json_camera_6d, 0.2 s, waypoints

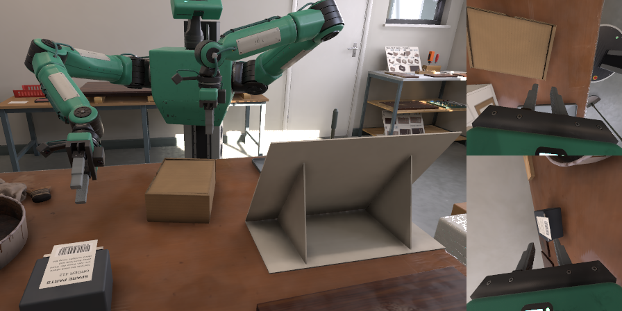R -318 73 693, 21 72 -66, -14 69 71, 40. L -69 -80 984, -2 93 36, 1 -36 93, 26. Base. Camera 1246, 2 -93 -37
{"right": {"position": [-0.318, 0.073, 0.693], "rotation": [-0.967, 0.055, -0.249, -0.142, 0.695, 0.705], "gripper": 0.040}, "left": {"position": [-0.069, -0.080, 0.984], "rotation": [-1.000, -0.028, 0.005, 0.015, -0.356, 0.934], "gripper": 0.026}, "base": [0.000, 0.000, 0.000]}

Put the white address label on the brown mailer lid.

{"right": {"position": [-0.312, 0.108, 0.677], "rotation": [-0.967, 0.055, -0.249, -0.141, 0.696, 0.704], "gripper": 0.040}, "left": {"position": [-0.069, -0.079, 0.984], "rotation": [-1.000, -0.028, 0.005, 0.014, -0.355, 0.935], "gripper": 0.026}, "base": [0.000, 0.000, 0.000]}
